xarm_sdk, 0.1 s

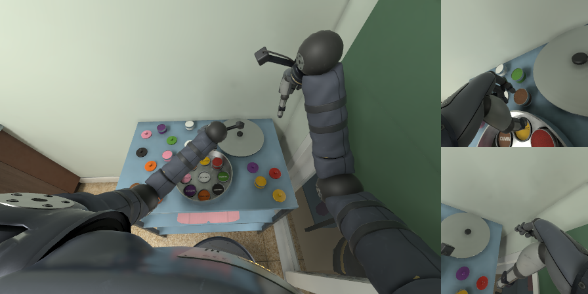R 574 -53 372, 0 0 -100, 100 0 0, 96, tips 15 -12 123, 21 106 124, 4 106 125, -13 107 122, -28 104 102. L 550 183 97, -1 0 -100, -78 -62 0, 37, tips 15 -11 125, 15 -83 126, 6 -43 73, -10 -41 63, -21 -40 57. Base. Camera 120 20 719, 55 15 -82, 27 -96 0
right.set_servo_cartesian([573.8, -53.5, 371.8, -180.0, 0.0, 90.0])
right.set_gripper_position(850)
right.move_thumb(14.9, -12.0, 123.1)
right.move_index(21.1, 105.7, 124.2)
right.move_middle(3.9, 106.3, 125.3)
right.move_ring(-12.5, 106.7, 121.6)
right.move_little(-28.2, 104.4, 102.2)
left.set_servo_cartesian([550.5, 183.4, 96.9, 179.9, 0.4, -51.7])
left.set_gripper_position(328)
left.move_thumb(14.6, -10.8, 124.5)
left.move_index(14.8, -82.7, 125.7)
left.move_middle(6.2, -43.1, 73.0)
left.move_ring(-9.9, -40.6, 63.2)
left.move_little(-21.4, -39.6, 57.3)
base.move(0.0, 0.0, 0.0)

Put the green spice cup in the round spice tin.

right.set_servo_cartesian([573.8, -54.0, 371.8, -180.0, 0.0, 90.0])
left.set_servo_cartesian([596.5, 216.1, 86.7, 179.9, 0.4, -59.2])
left.set_gripper_position(335)
left.move_thumb(14.6, -10.3, 124.5)
left.move_index(14.9, -83.1, 125.7)
left.move_middle(6.2, -43.2, 73.7)
left.move_ring(-10.0, -40.7, 64.9)
left.move_little(-21.3, -39.5, 58.6)
